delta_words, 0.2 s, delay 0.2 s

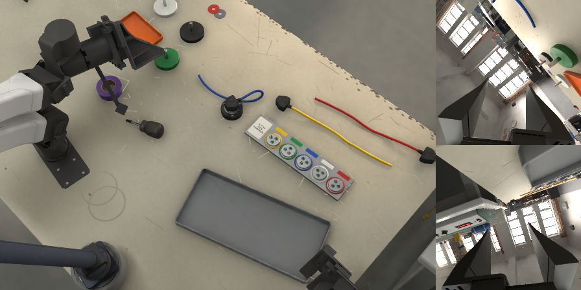R 190 974 233, 63 34 70, -71 -13 70, 75. L -177 940 703, 85 10 52, -47 60 65, 75. Camera 1068, -4 89 45, 100 4 0

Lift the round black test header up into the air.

R left 8 down 3 away 8 tipnear 1 tipleft 2 close 3
